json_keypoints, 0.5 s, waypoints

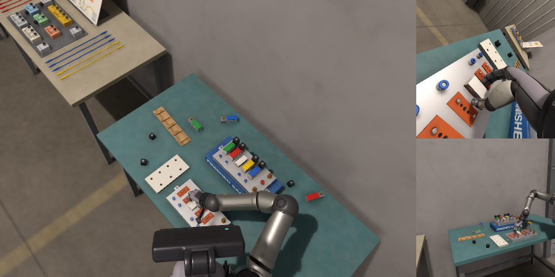R 409 66 899, 1 -1 -100, 61 79 0, 37, tips 13 14 105, 20 64 105, 6 64 106, -8 34 53. Base. Camera -93 -13 2323, 51 4 -86, 15 -99 4
{"arm": {"points": [407.1, 68.2, 1019.1, 391.4, 43.7, 899.2, 426.1, 89.0, 899.0], "thumb": [12.9, 14.3, 104.6], "index": [19.8, 64.1, 105.5], "middle": [6.0, 63.8, 105.7], "ring": [-8.1, 33.9, 53.2]}, "base": [0.0, 0.0, 0.000]}

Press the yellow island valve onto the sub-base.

{"arm": {"points": [403.7, 21.7, 1058.4, 387.8, -2.4, 938.5, 422.7, 42.4, 938.3], "thumb": [12.6, 14.5, 104.6], "index": [19.7, 64.0, 105.5], "middle": [5.9, 63.7, 105.7], "ring": [-8.1, 33.3, 55.6]}, "base": [0.0, 0.1, 0.000]}
